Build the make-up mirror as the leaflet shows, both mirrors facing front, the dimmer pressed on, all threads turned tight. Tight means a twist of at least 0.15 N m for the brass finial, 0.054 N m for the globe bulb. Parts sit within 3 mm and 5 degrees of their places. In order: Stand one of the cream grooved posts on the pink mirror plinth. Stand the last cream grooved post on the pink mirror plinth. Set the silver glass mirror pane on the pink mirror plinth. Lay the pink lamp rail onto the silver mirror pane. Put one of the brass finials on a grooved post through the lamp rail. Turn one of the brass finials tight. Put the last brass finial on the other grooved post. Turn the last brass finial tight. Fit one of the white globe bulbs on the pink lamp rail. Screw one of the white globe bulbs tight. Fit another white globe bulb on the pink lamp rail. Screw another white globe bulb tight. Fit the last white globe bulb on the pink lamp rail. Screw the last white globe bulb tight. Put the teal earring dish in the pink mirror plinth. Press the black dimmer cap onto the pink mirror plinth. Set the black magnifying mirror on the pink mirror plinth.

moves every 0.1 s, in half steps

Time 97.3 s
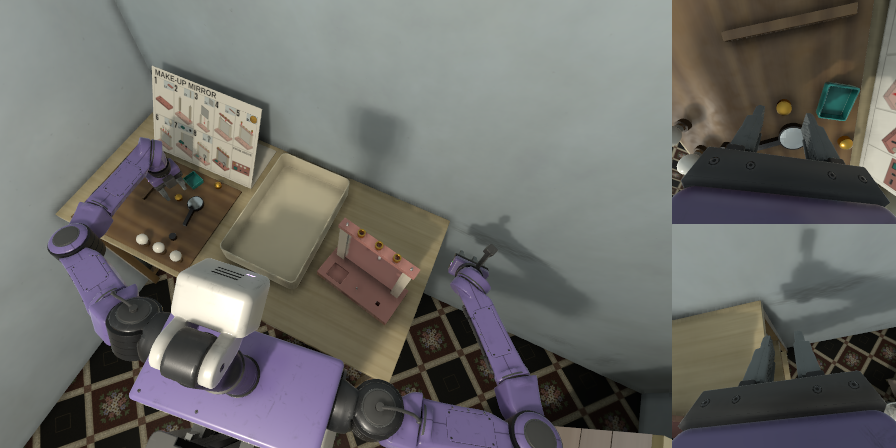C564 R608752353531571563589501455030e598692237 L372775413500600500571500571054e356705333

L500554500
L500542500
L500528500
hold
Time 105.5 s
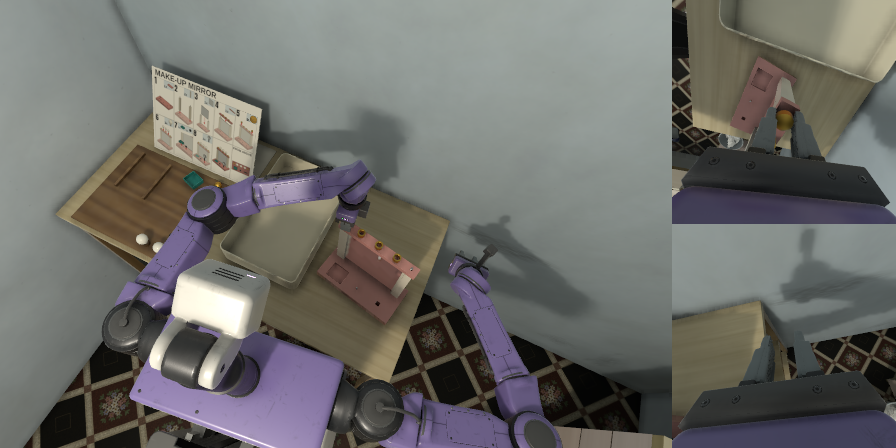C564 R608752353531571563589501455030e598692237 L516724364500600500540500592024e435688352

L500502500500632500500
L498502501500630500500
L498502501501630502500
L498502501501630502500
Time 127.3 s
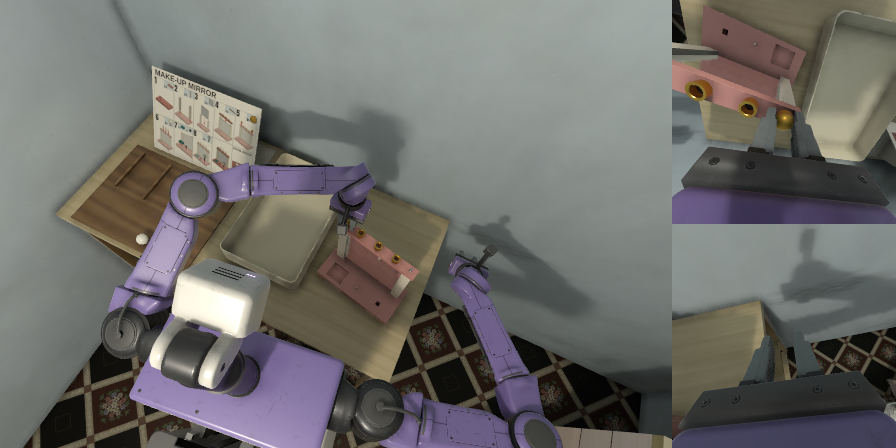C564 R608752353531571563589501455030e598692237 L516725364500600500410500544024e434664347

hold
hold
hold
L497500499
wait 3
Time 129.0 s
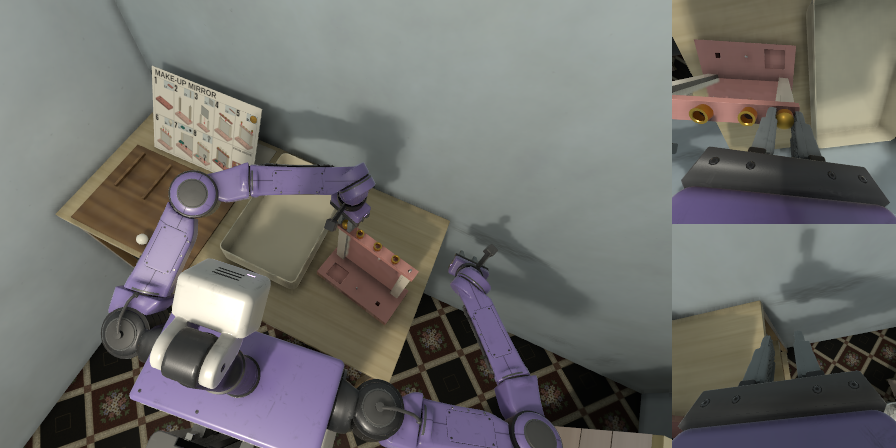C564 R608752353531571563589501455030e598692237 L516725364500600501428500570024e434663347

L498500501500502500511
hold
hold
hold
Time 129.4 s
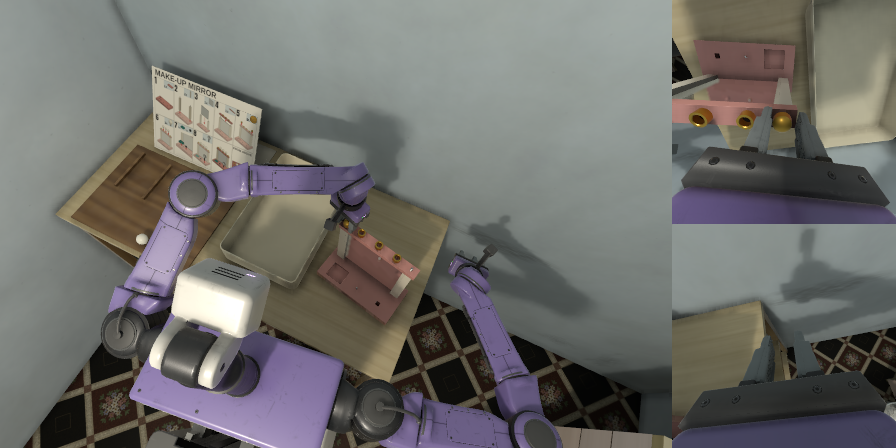C564 R608752353531571563589501455030e598692237 L516725364500600501429500570035e434663347

hold
hold
hold
L499492498500492500500
L499482498500484500500
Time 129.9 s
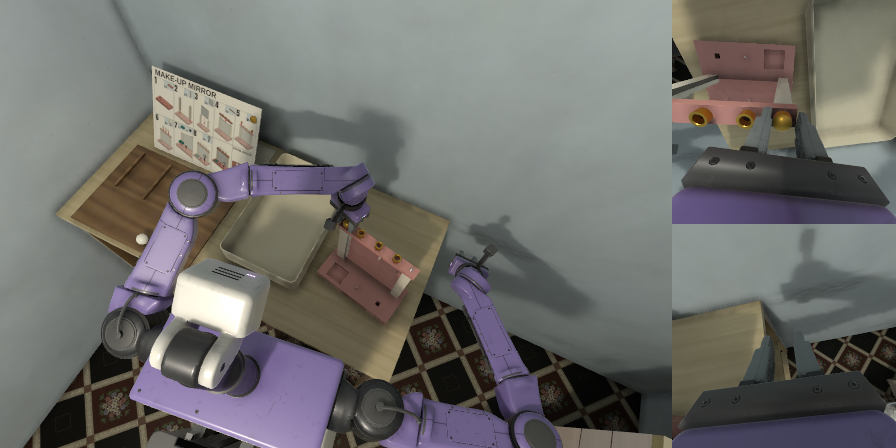C564 R608752353531571563589501455030e598692237 L516725364500600501428500570035e434663347

L496466501499468498500
L493456504501454496500
L483448512501438489500
L474446517502426485500
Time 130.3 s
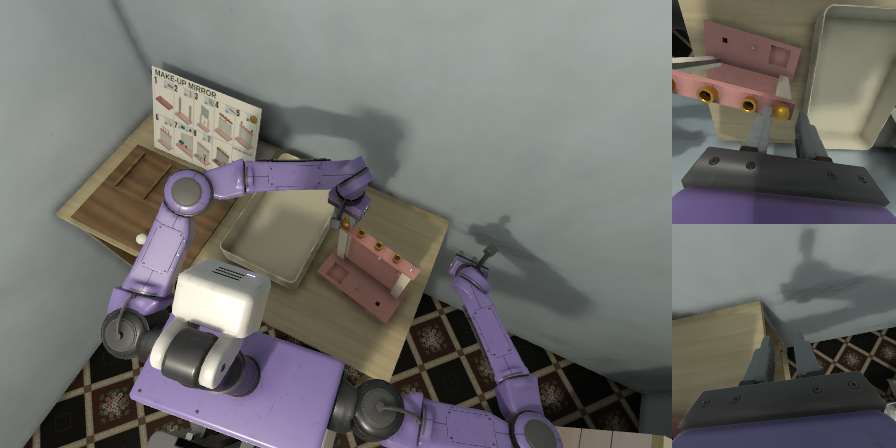C564 R608752353531571563589501455030e598692237 L515718364502600501413501550035e431660347

L462450524501416477500
L453456529500410473500
L446458536499408469500
L442458537494410468500
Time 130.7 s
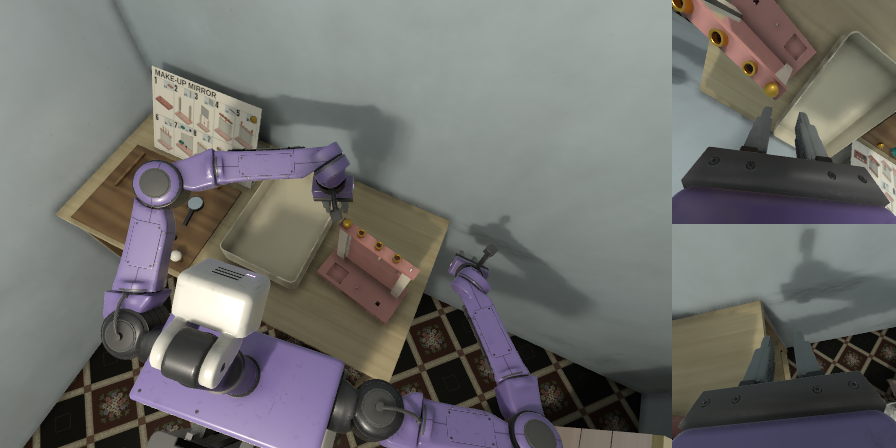C564 R608752353531571563589501455030e598692237 L507710369516599506401516499035e416658349

L440456537491410465500
L440454537487410464500
L438454538484412463500
L438454538480414462500
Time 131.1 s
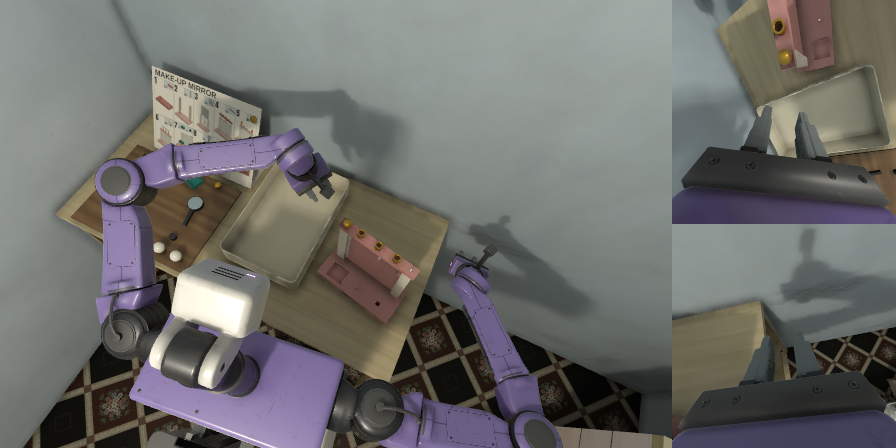C564 R608752353531571563589501455030e598692237 L498703375530595512418532453035e398660350

L438454538477416461500
L440454537472416458500
L440454537470418457500
L440454537467420456500
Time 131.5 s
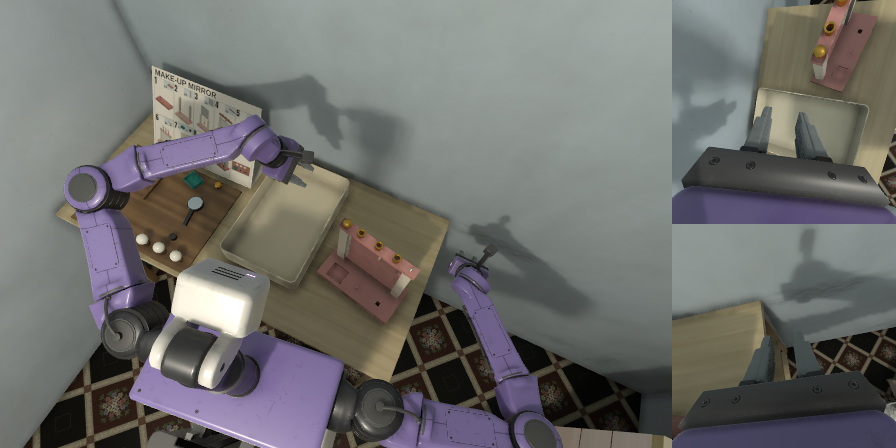C564 R608752353531571563589501455030e598692237 L486693382547586519468537413035e382664347

L442454535465424454500
L444456534462426453500
L451462530461434456500
L458468528465444461500
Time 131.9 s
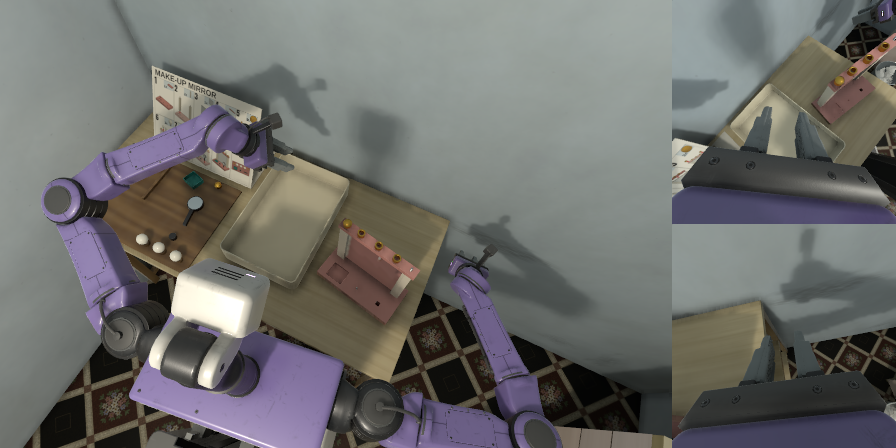C564 R608752353531571563589501455030e598692237 L477687388558578525513521403035e370669343

L470476520474460470500
L481484512481472481500
hold
L496496501496494495500
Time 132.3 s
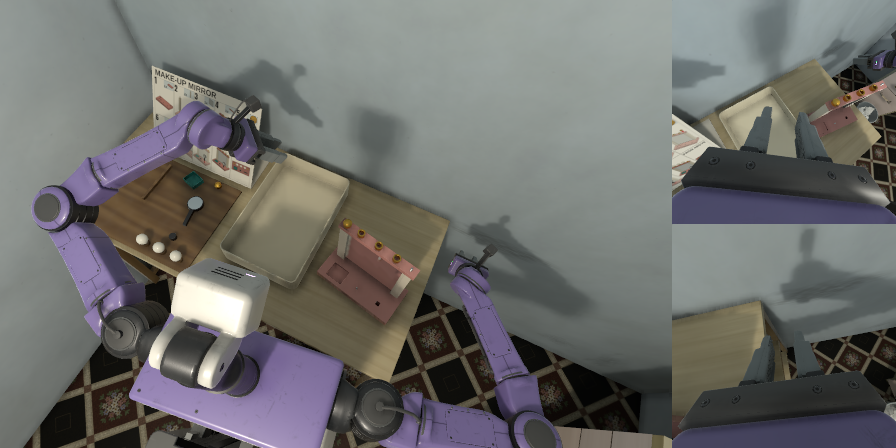C564 R608752353531571563589501455030e598692237 L472682391565571528539501408035e365672340

hold
L500500500
hold
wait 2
L502500499
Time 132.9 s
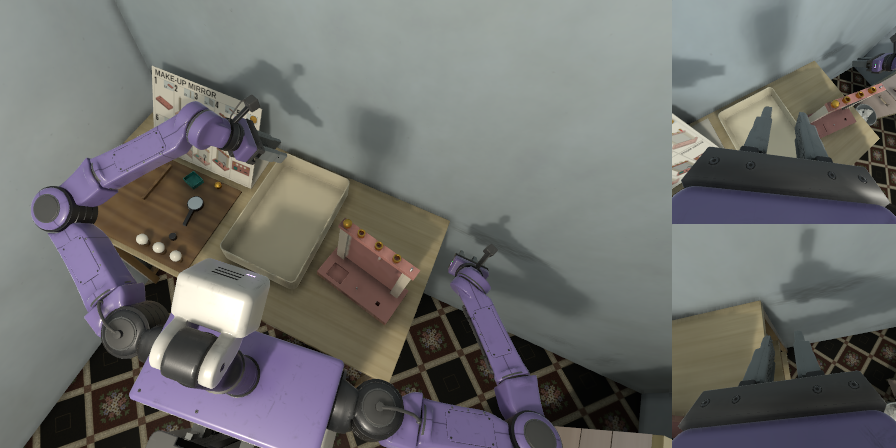C564 R608752353531571563589501455030e598692237 L472682391565570528540500408035e365672340

hold
hold
hold
B496500500
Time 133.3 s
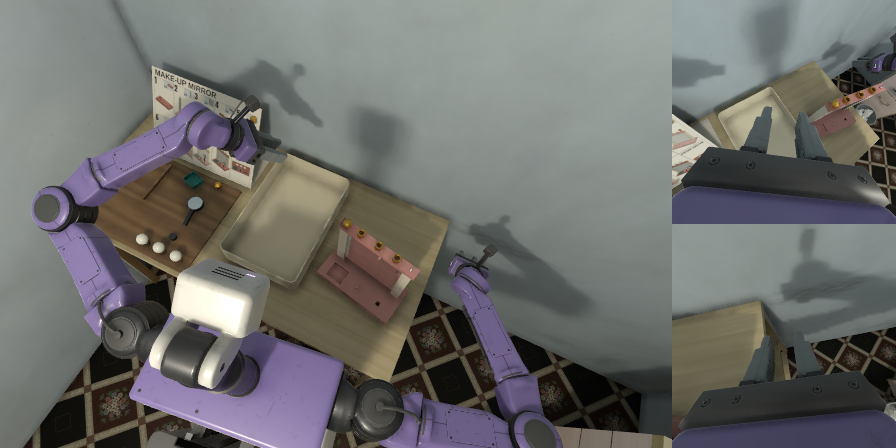C564 R608752353531571563589501455030e598692237 L472682391565570528540500408035e365672340

B484500500
B467500500
B453500500
B446500500
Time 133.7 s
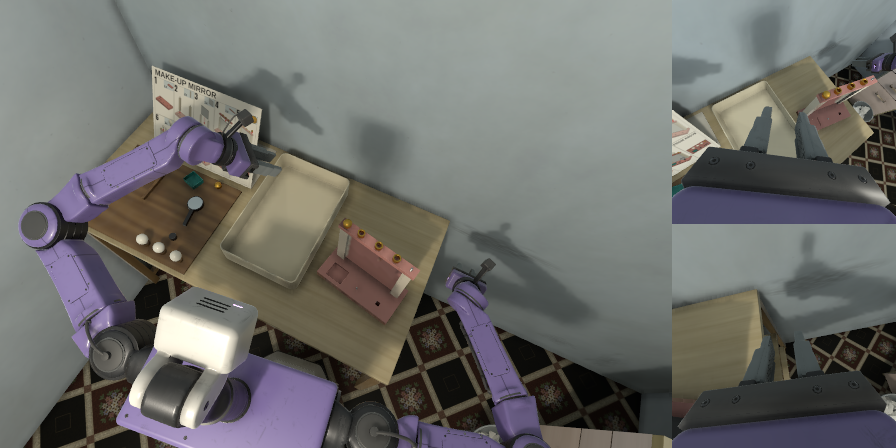C564 R604753340531571563589501455030e595692226 L468683378565570528540500408035e362672330

B447500501
L501500502 B455500501
B469500501
B487500499
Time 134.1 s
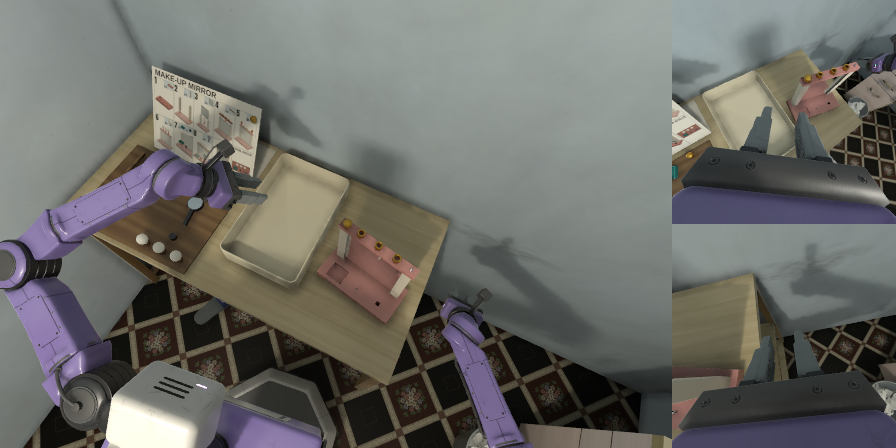C564 R599752323531570564589501455030e589692209 L463682361565570529540501408035e357672312

B501500491
B511500476
R503504503 L504504507 B516499459
L506500500 B520499445
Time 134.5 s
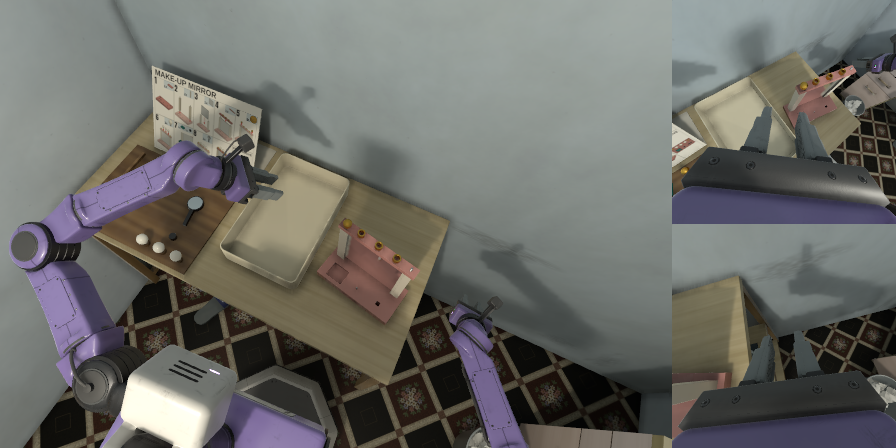C564 R608752316536571561586500448030e589692203 L475682365567570523532500405035e363672320

R504500494 B523499435
R503500497 B526498429
L503500501 B528498424
R503502501 B528498425
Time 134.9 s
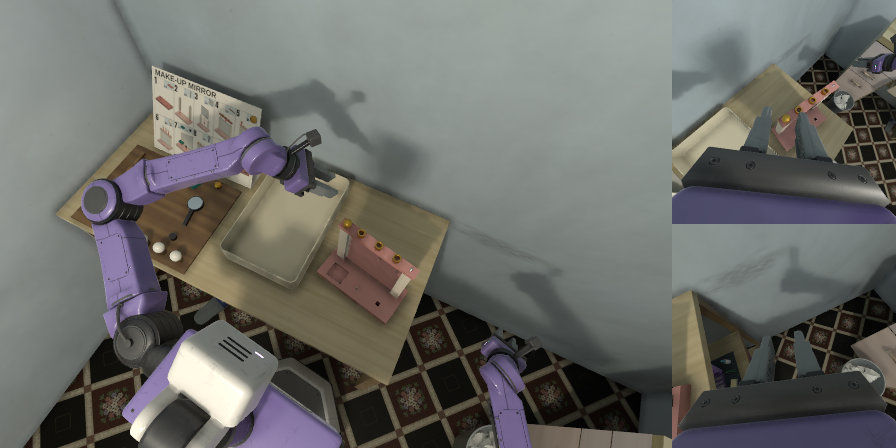C564 R628752292548571552573500432030e587692186 L509682367571570509512500401035e388672345

B527498431
R500500497 B524499438
B519499449
L494498500500500500500 B513499462
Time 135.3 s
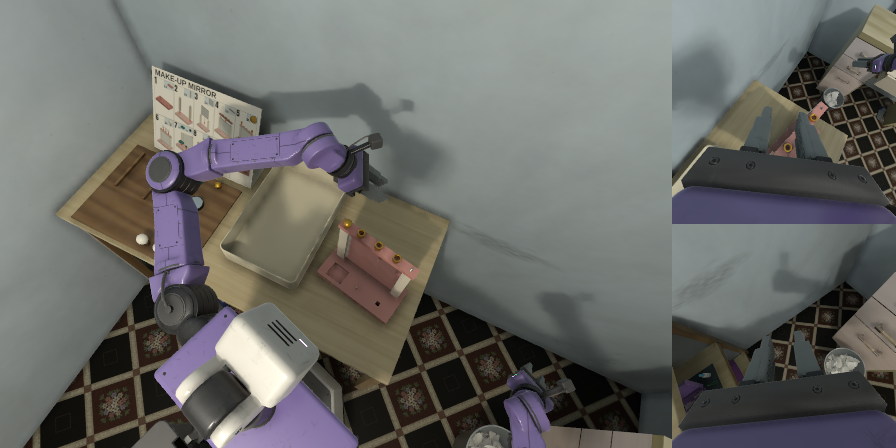C564 R642753270555571543561501421030e582692172 L537682365571570497496500400035e416672364

R496496501 B508500478
hold
R497498506 L493500501
hold
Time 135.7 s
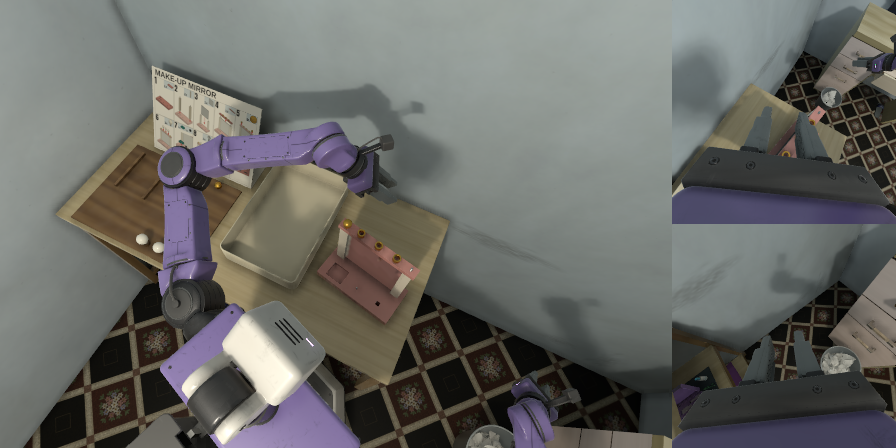C564 R643752267557571542559501419030e581692169 L540682364571570495493500400035e422672367

L497500500
R500500500
hold
hold
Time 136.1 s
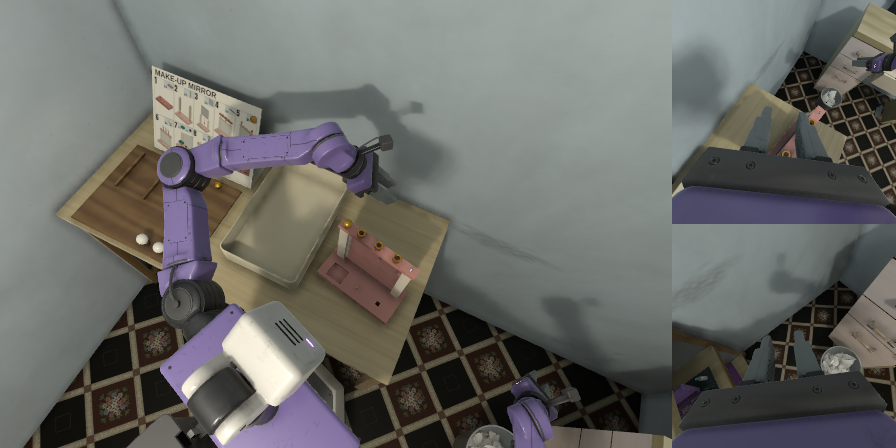C564 R643752268557571542559501419030e581692169 L539682364571570495493500400035e421672367

hold
L487506507503498500505
L474512514506494503513
L450524526508490503500
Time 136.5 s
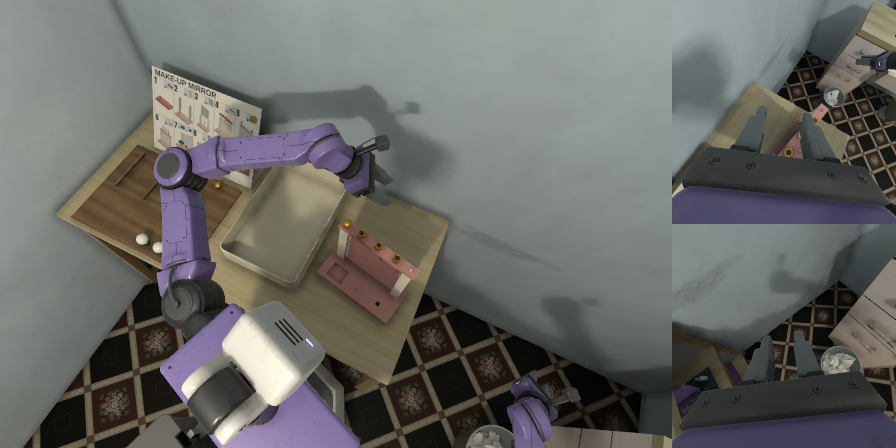C564 R643752268557571542559501419030e581692169 L537684365570571498495502400048e420672367

L427532537511486506507
L402544551510480507500
L383550561510476510500
L375554566506474511500
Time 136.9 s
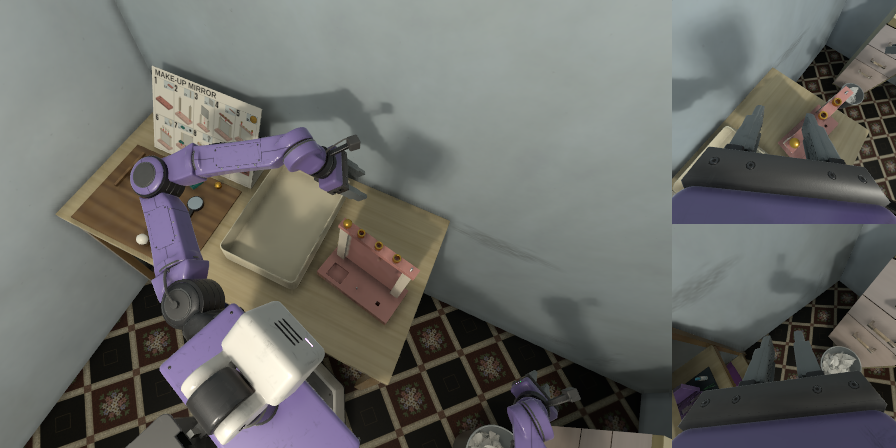C564 R643752268557571542559501419030e581692169 L520691374567573511507508401055e406677364

L372556566503474511500
L372558564498474513500
L371558565496474513500
L369558564494474514500
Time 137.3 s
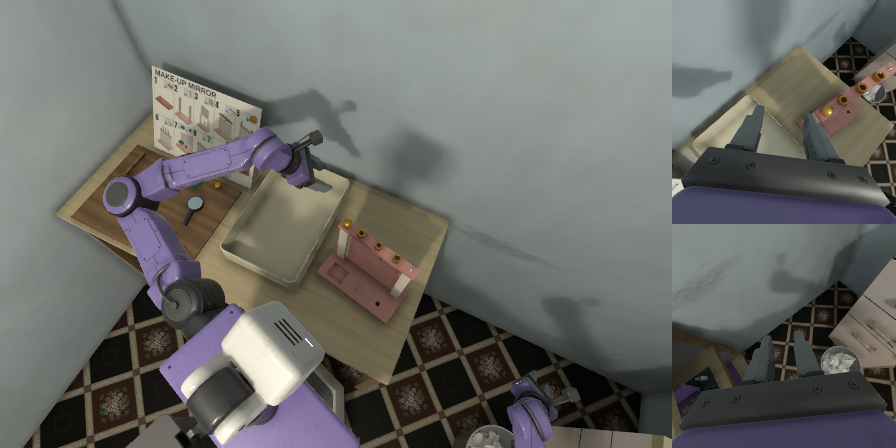C564 R643752268557571542559501419030e581692169 L500700384561577520520509403055e390685356

L369560564493474513500
L371562562493472513500
L372564561490472513500
L372564561489472514500e458526449
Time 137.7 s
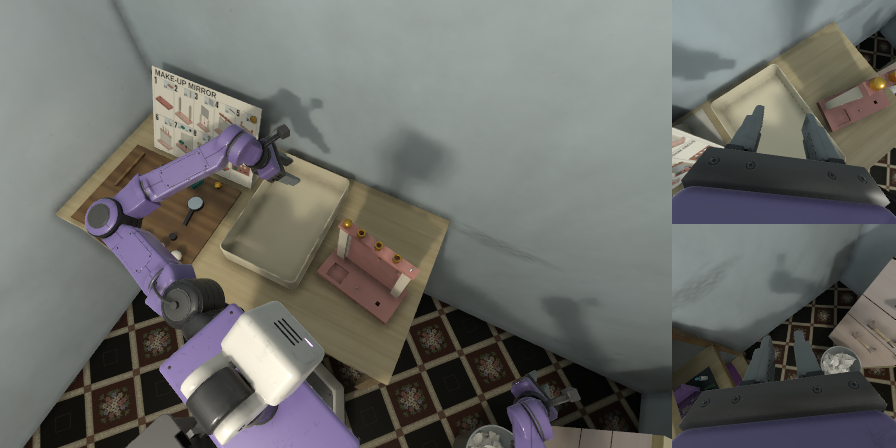C564 R643752268557571542559501419030e581692169 L475712397550583525538506407055e379693345

L372566561487472515500e467518454
L372568561487470515500e469508457
L373572559484470515500
L375574558484470515500
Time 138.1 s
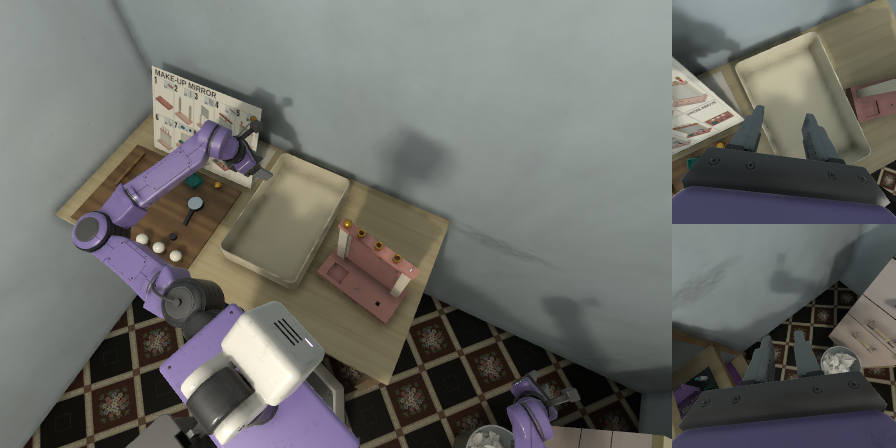C564 R643752268557571542559501419030e581692169 L455723406540588526551502414055e373695337

L376576557483472517500
L379580554481472518500
L381584552481472518500
L383588550481472521500
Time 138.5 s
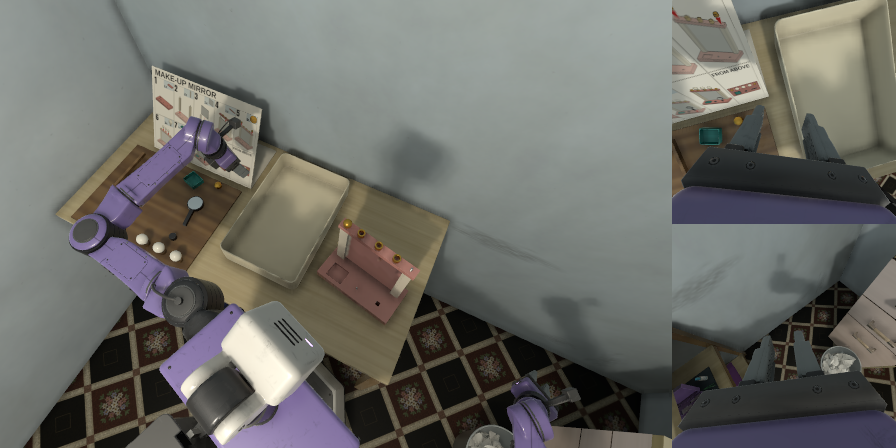C564 R643752268557571542559501419030e581692169 L431738417525595521566499425055e372695335

L386594547480472522500
L393600543477474522500
L402604540476476524500
L418600533477478522500
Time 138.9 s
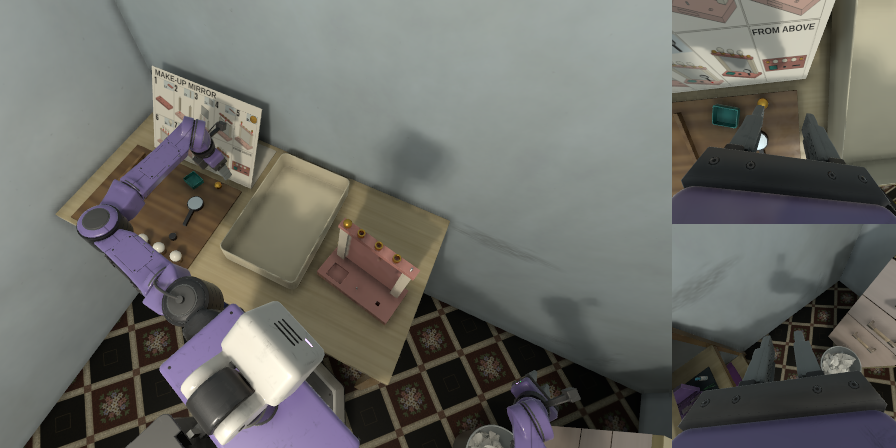C564 R643752268557571542559501419030e581692169 L414754423512599511576498435055e375694340

L433588526481482521500
L455568516486488514500
L472548511490492510500
L486526505494496506500
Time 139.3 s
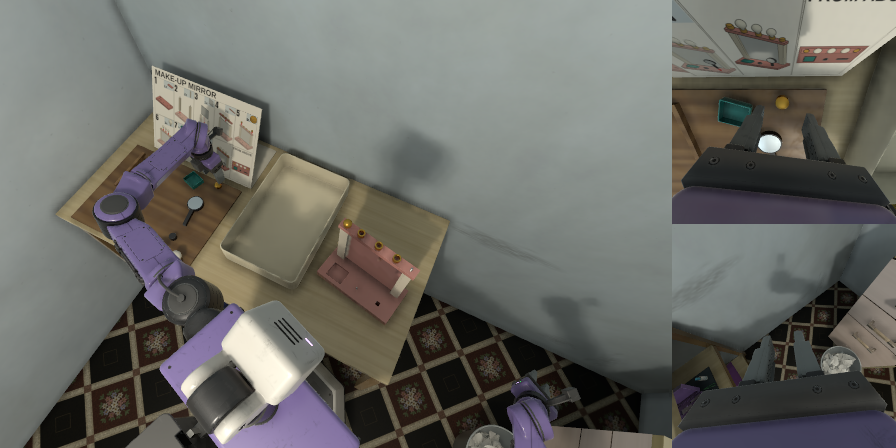C564 R643752268557571542559501419030e581692169 L404768427501600500582499443055e381693348

hold
hold
hold
L500510500
L500522500
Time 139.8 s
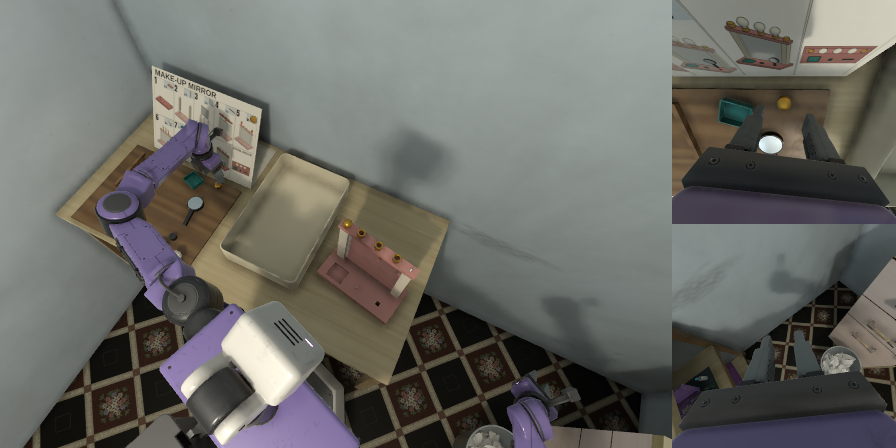C564 R643752268557571542559501419030e581692169 L404769427500600500582500443055e382693349

L500542500501500501500
L500552500
L500558500
L500554500
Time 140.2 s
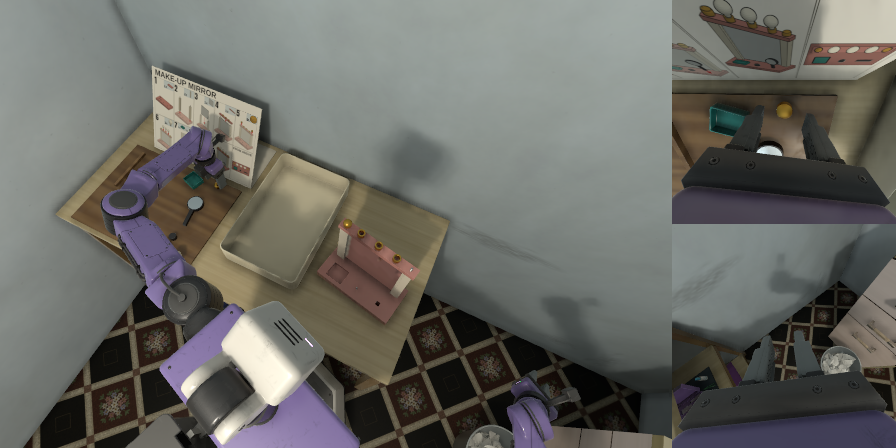C564 R643752268557571542559501419030e581692169 L404777427500600500582500443055e384693351

L500542500
L500530500
hold
hold
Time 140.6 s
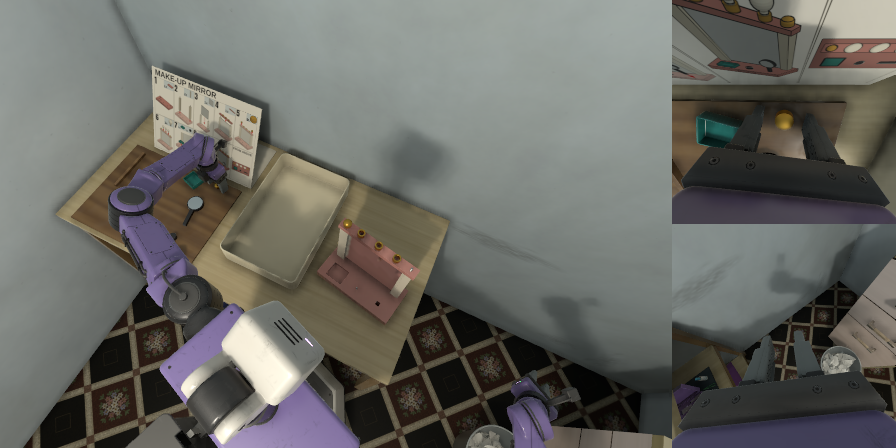C564 R643752268557571542559501419030e581692169 L404783427500600500582500443055e386694353

hold
L501500499500500500464
hold
hold
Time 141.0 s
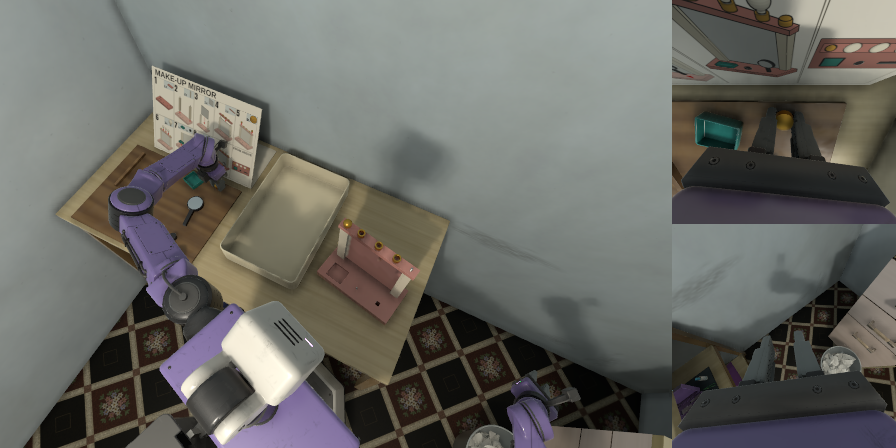C564 R643752268557571542559501419030e581692169 L404783427500600501582500443024e386694353

hold
hold
L499500499500500500493
L499500499500500500504
hold
L500500500
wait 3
L500492500
L501482501
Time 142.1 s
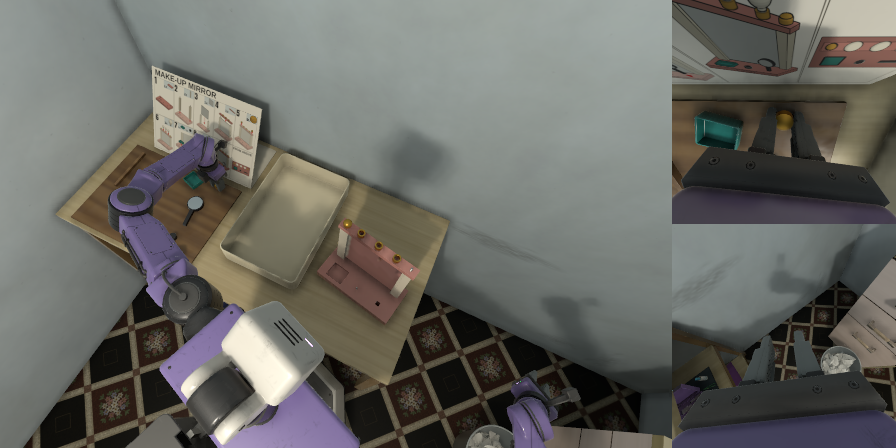C564 R643752268557571542559501419030e581692169 L404783427500600500582500443024e386694353

L506460500503494497500
L516440499509488494500
L534416495519478487500
L554400492526468481500e443500436
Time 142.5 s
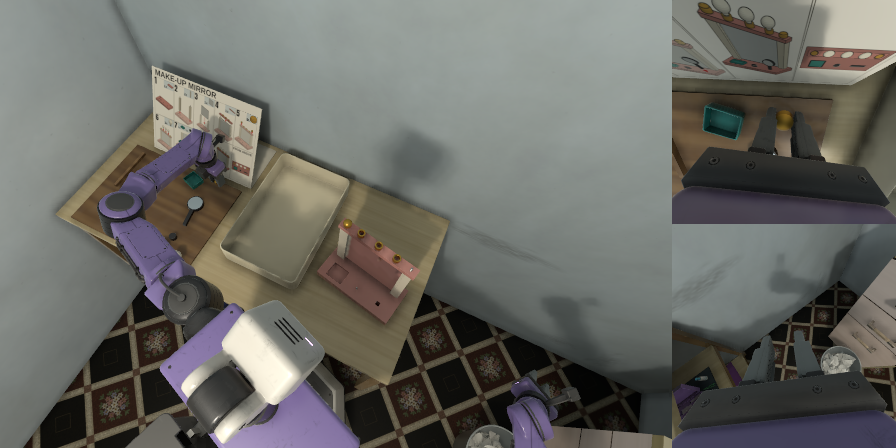C564 R643752268557571542559501419030e581692169 L406774427503600505586500448024e381694348

L577390487531458472500e446504433
L595388483534452466500e454512436
L612390477532450464500e463518442
L621396475529452464500
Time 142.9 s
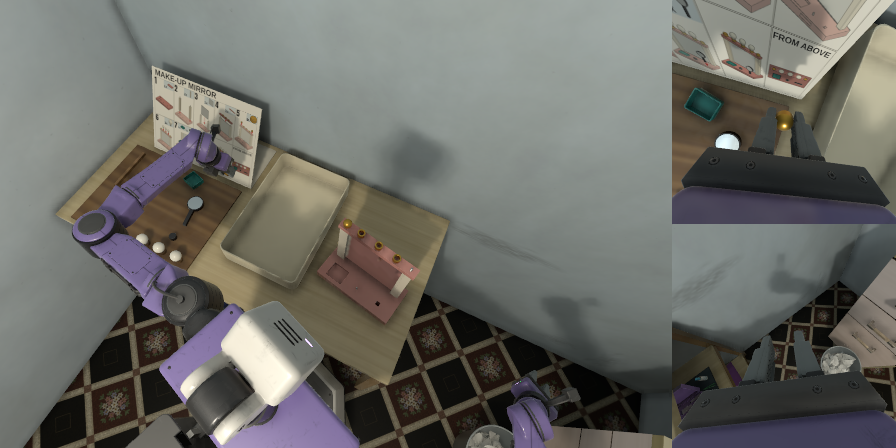C564 R643752268557571542559501419030e581692169 L422755424516595528596492473024e372695336

L626404469523456464500
L628412465520458463500
L631416459516462465500
L631422453512464466500
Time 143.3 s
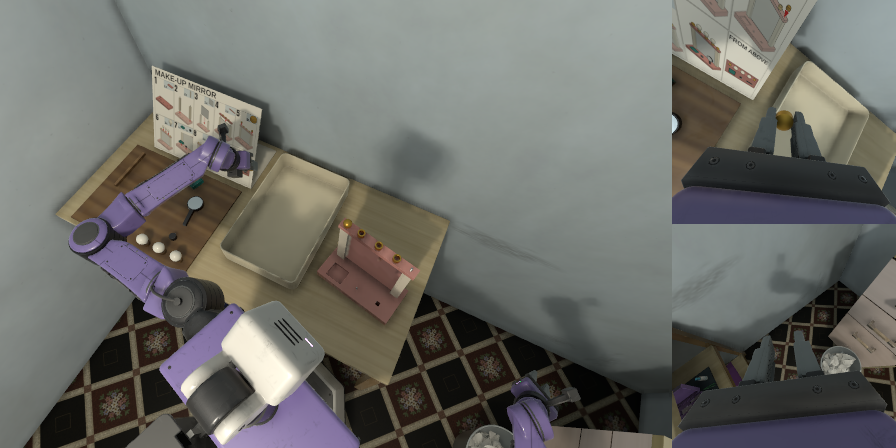C564 R643752268557571542559501419030e581692169 L444738418526585546596473496024e371698334

L632426449507466468500
L631430445505466468500
L631434442500468469500
L629436438498468469500
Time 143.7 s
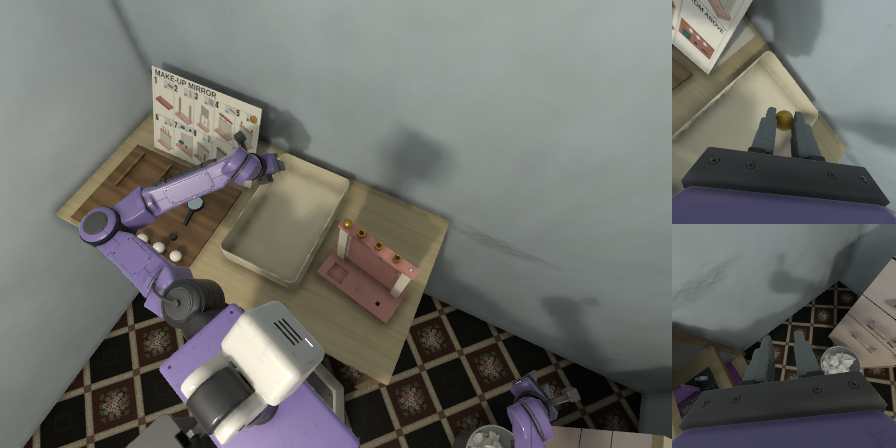C564 R643752268557571542559501419030e581692169 L467726409531578555588455514024e376696342

L629440435495470472500
L630446429493470473500
L628450425489470474500
L627454421486468477500
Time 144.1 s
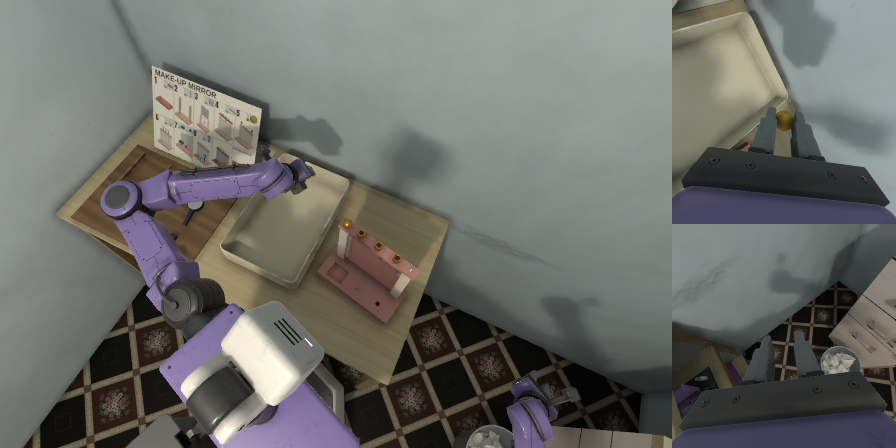C564 R643752268557571542559500419030e581692169 L490716397533575558576443531024e389687355

L624456415482468479500e624436567
L624460412480468480500
L621468407476468481500
L621472404473466484500
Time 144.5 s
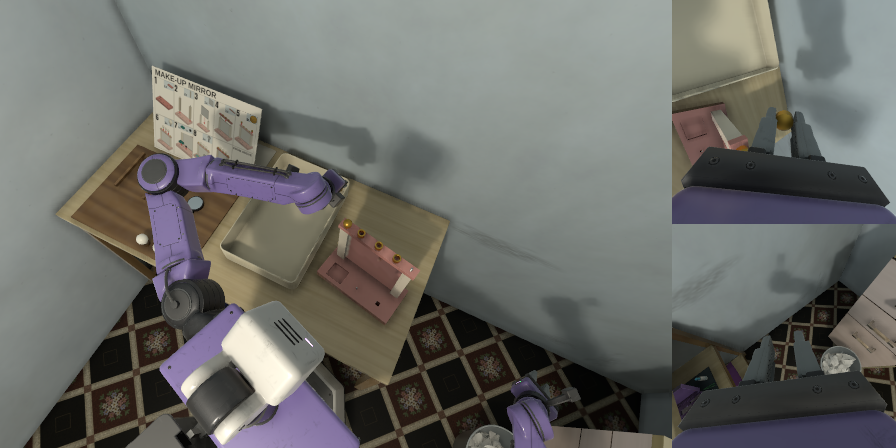C564 R643752268557571542559501419030e581692169 L509709384531577556562439549024e413675366

L619478398469466485500
L616482395466464488500
L613492390462460492500
L610500387456456495500
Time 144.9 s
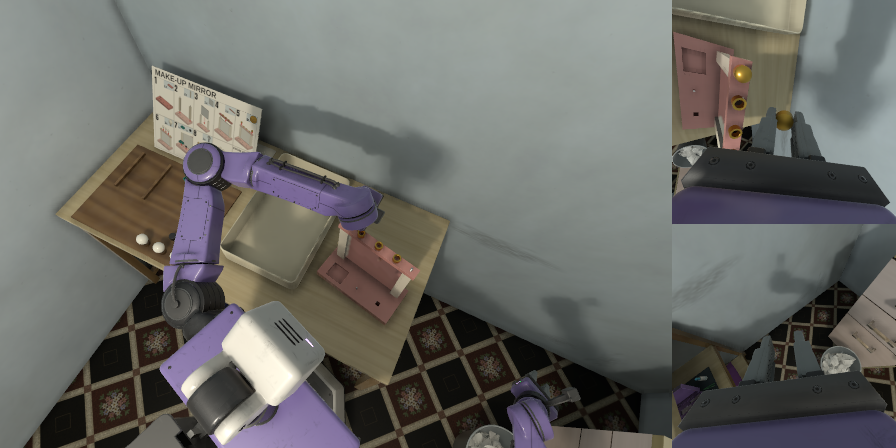C564 R643752268557571542559501419030e581692169 L530705366526584547544446572024e440667367

L605514384452450499500
L600524385448446504500
L588540392446442511500
L575548405446444514500
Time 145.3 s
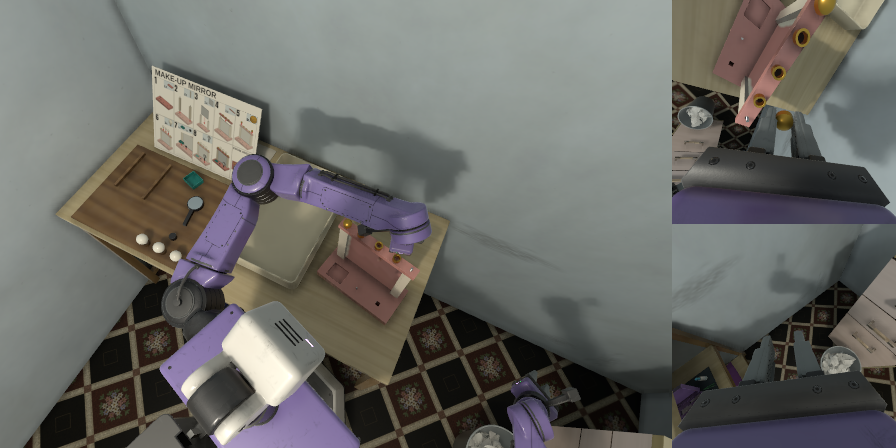C564 R643752268557571542559501419030e581692169 L550709343511597523514476596024e466669359

L553552426455452514500
L536550448466464511500
L519540473479478507500
L507528490
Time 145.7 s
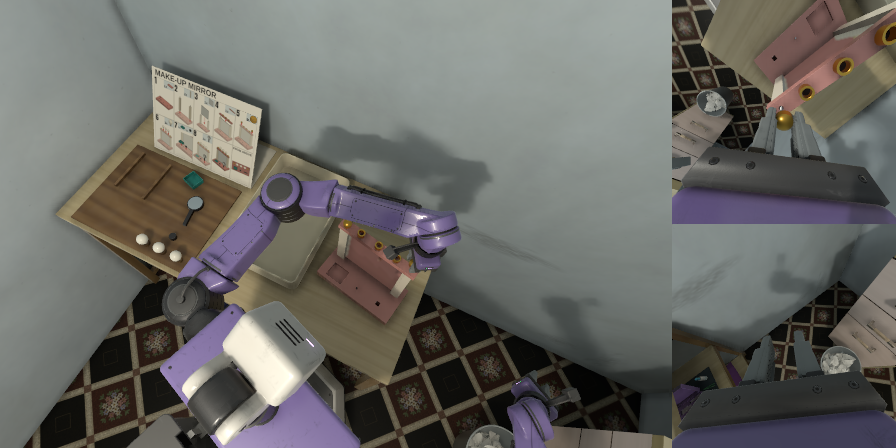C564 R643752268557571542559501419030e581692169 L558718332500600501490499600024e478676354

L501516499497496500500
hold
L499504501
hold
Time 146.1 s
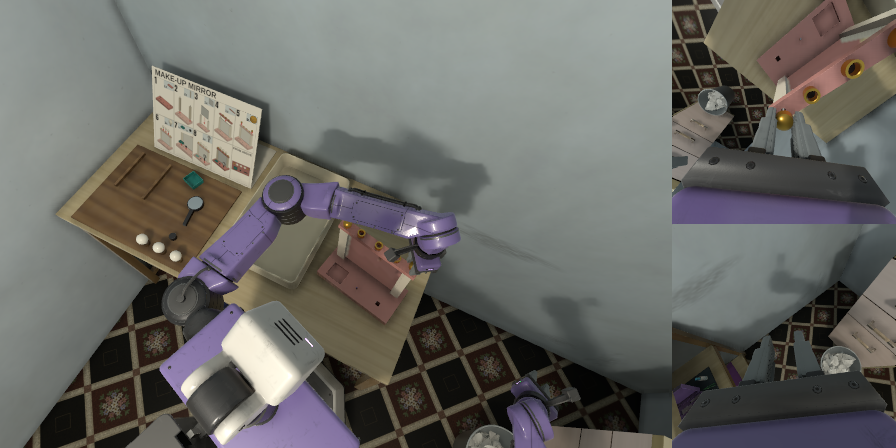C564 R643752268557571542559501419030e581692169 L558720332500600500488500599024e478678354

hold
hold
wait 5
L500500500500498500500
L503504500500492500500
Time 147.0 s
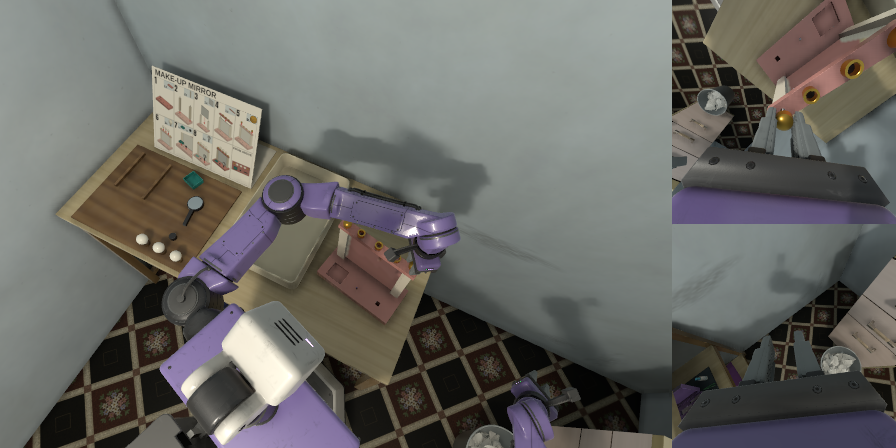C564 R643752268557571542559501419030e581692169 L558720332500600500488500599024e478678354

L503508500500490500500
L501512499500490500500
L500512500500492500500
L500512500500494500500
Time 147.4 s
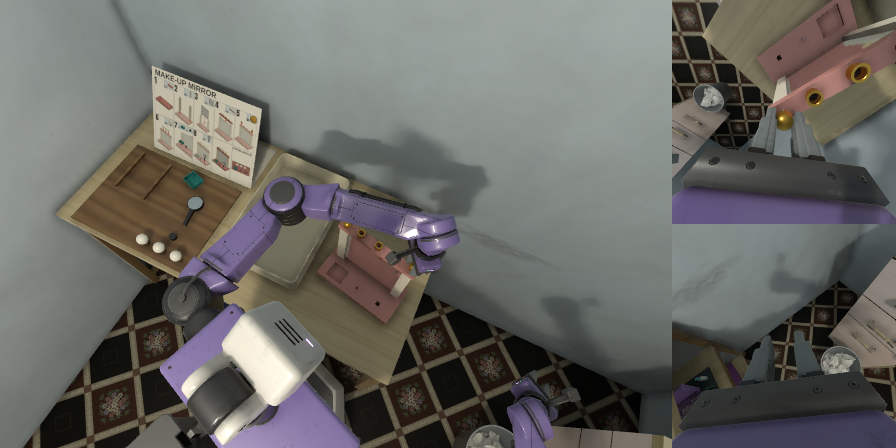C564 R643752268557571542559501419030e581692169 L559722332500600500482500598024e479679354

L500512500500494500500
L500514500500494500500
L500512500
hold
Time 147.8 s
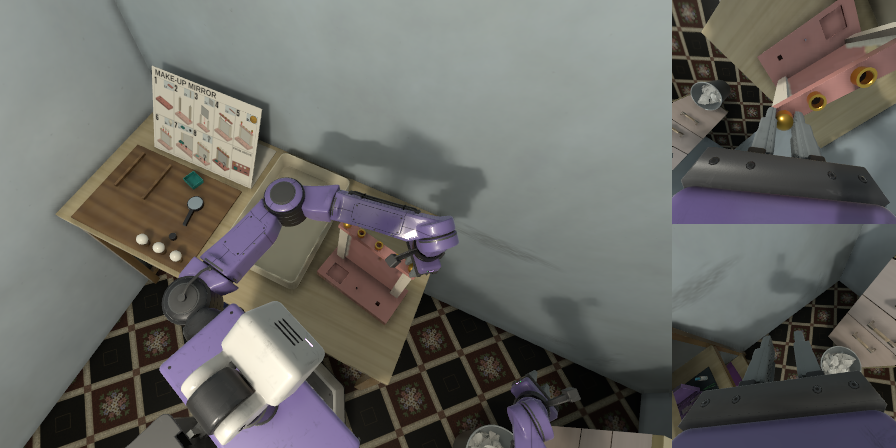C564 R643752268557571542559501419030e581692169 L559724332500600500479500598024e479681354

hold
L500504500500544500500
L500504500500590500500
L499504501500624500500
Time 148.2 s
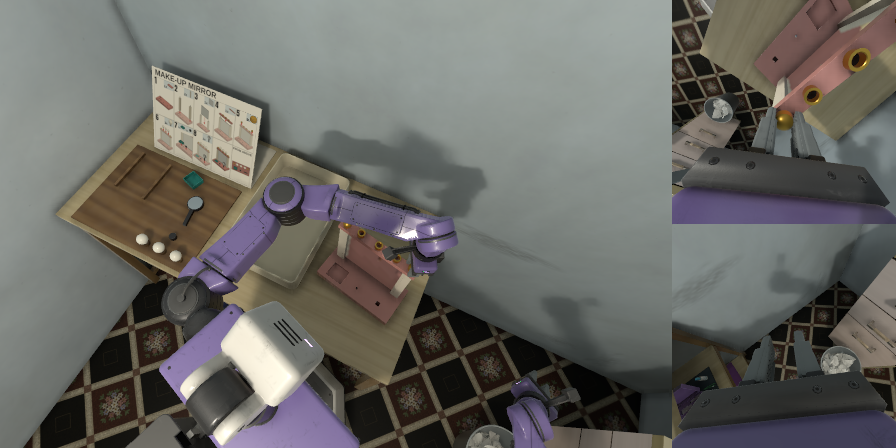C564 R643752268557571542559501419030e581692169 L559724332500600500510500600024e478680354

L500504503500632500500
L500504503500634500500
L501504501500634500500
L500504500500636500500
